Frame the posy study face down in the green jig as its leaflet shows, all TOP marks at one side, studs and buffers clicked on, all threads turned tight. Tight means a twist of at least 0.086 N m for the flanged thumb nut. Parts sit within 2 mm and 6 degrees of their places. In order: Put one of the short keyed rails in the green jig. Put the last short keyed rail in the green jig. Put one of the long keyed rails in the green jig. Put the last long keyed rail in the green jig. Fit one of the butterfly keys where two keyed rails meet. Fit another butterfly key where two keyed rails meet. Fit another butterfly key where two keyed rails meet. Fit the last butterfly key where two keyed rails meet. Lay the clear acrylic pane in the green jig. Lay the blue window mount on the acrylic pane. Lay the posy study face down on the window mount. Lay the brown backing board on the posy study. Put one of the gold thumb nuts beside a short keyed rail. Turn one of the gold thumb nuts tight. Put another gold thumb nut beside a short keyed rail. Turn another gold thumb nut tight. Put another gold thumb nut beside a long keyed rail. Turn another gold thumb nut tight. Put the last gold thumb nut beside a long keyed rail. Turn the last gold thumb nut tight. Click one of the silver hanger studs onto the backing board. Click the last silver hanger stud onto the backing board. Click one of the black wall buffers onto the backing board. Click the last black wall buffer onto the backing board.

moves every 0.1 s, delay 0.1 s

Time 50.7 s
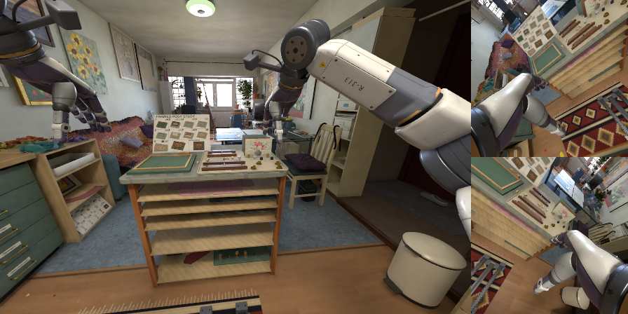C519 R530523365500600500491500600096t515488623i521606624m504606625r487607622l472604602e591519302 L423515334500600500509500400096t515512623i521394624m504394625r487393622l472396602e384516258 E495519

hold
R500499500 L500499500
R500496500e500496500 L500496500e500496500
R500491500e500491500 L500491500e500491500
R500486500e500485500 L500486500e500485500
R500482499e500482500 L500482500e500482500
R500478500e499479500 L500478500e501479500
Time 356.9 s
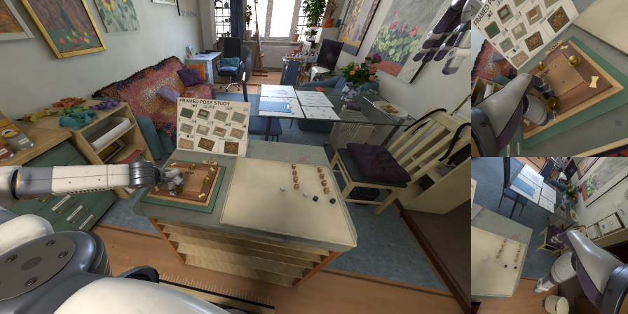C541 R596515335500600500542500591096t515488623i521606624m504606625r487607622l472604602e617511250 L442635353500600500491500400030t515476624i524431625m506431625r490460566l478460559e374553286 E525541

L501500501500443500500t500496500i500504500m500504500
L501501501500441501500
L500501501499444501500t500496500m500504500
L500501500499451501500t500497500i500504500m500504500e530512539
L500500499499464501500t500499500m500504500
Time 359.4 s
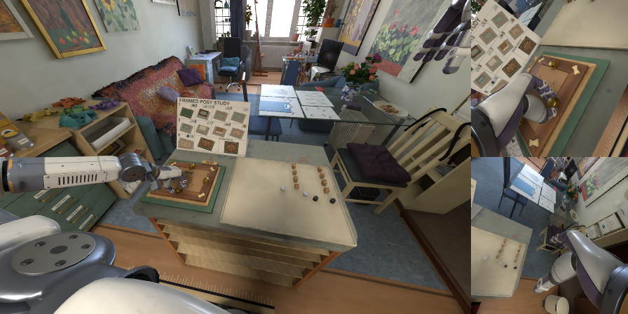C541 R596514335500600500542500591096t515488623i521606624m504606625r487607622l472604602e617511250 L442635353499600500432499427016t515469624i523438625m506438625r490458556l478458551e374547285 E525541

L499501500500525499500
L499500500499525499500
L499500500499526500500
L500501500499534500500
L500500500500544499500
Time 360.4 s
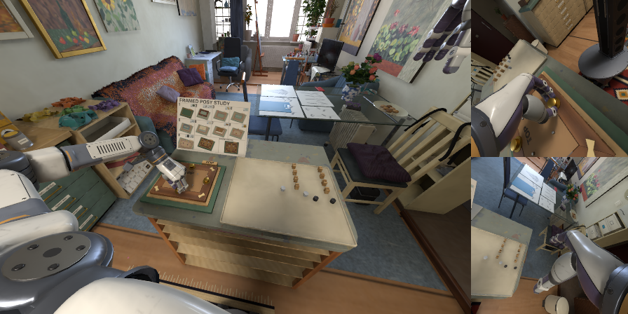C541 R596514335500600500542500591096t515488623i521606624m504606625r487607622l472604602e617511250 L442635353500600500410500544016t515469624i523438625m506438625r490458556l478458551e382561302 E525541

L500500500499513500500t500501500i500499500m500499500
Lt500502500i500497500m500497500
Lt500504500i500495500m500495500
hold
Lr500500501l500500501
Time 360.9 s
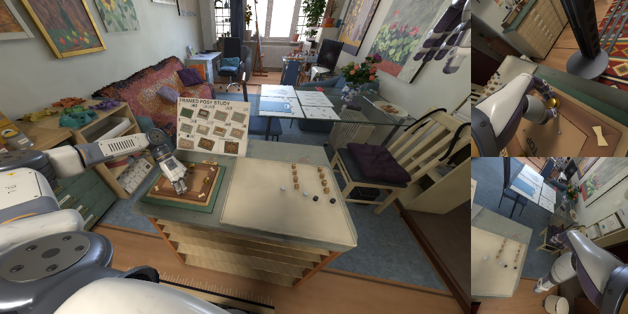C541 R596514335500600500542500591096t515488623i521606624m504606625r487607622l472604602e617511250 L442635353500600499425501566024t515473624i524434625m506434625r490458556l478458551e386564307 E525541

Li500499500m500499500r500500503l501502503
Lt500501500i500499500m500499500r500501503l500501503
L500500500500491500500r500502507l501502505
L500500500500478500500l500500503
L499500500501463501500r500500504l500500503
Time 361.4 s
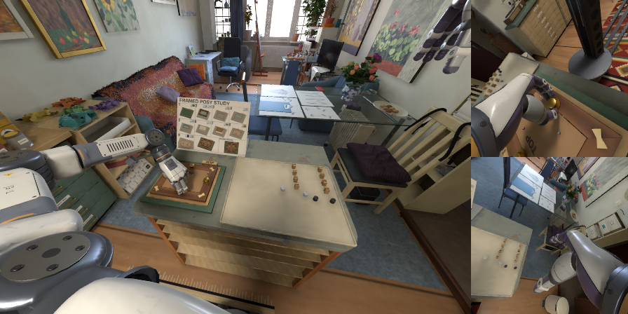C541 R596514335500600500542500591096t515488623i521606624m504606625r487607622l472604602e617511250 L442635353500600499419501559028t515475624i524432625m506432625r490459562l478460556e385564306 E525541

L499500499501451501500r500500502l500500502
L500500499500446500500r500500502
L500500499500446499500
L500500499501452500500l501500501
L500499499501462500500
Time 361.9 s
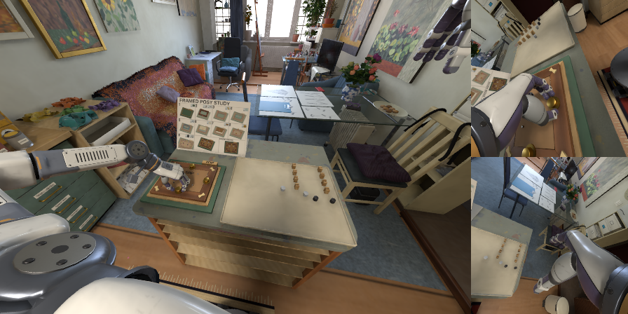C541 R596514335500600500542500591096t515488623i521606624m504606625r487607622l472604602e617511250 L442635353499600499401499487028t515475624i524432625m506432625r490460566l478460558e377553293 E525541

L501499500501470499500
L500500500500474499500l500501501e497492491
L500501499500476500500
L501500500500476500500
L501500499500475500500
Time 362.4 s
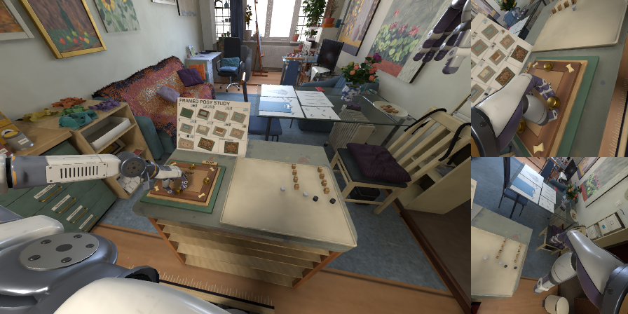C541 R596514335500600500542500591096t515488623i521606624m504606625r487607622l472604602e617511250 L442636353500600499425499434028t515475624i524432625m506432625r490460566l478461560e375547286 E525541

L501500500500475500500
L500500500501474500500
L500499501501474500500
L500500501500468500500
L501500501500460500500
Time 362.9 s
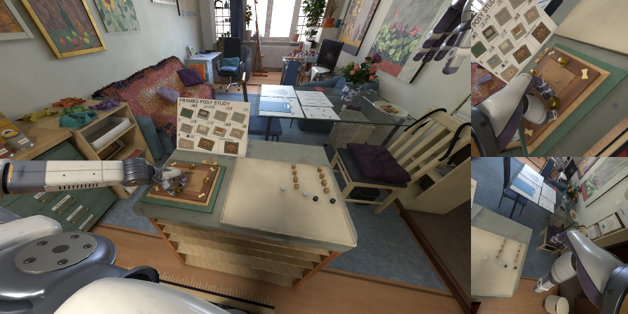C541 R596514335500600500542500591096t515488623i521606624m504606625r487607622l472604602e617511250 L442635353500600499462499407028t515475624i524432625m506432625r490460566l478461560e374547286 E525541

L501500501500453500500
L501499501500447501500
L501500501500443501500t500496500i500504500m500504500
L501500501500441501500
L500501500500443501500t500496500i500504500m500504500e530530542
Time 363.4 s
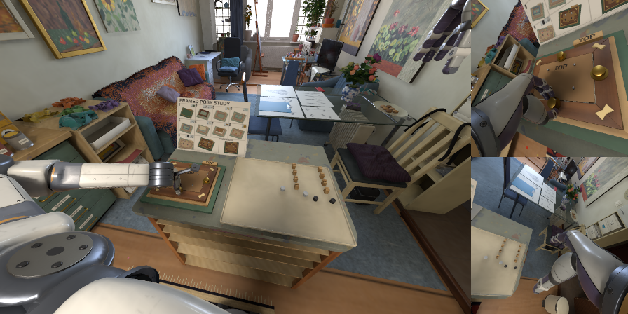C541 R596514335500600500542500591096t515488623i521606624m504606625r487607622l472604602e617511250 L442635353501600500539499408027t515474624i524432625m506432625r490460566l478461560e380558298 E525541

L500501499499452501500t500496500i500504500m500504500
L501500500499464501500t500501500i500504500m500504500
L500500499499480501500i500504500m500502500
Lt501496499i500501500
Lt501490498i499503499m500504498r500500498l501499498
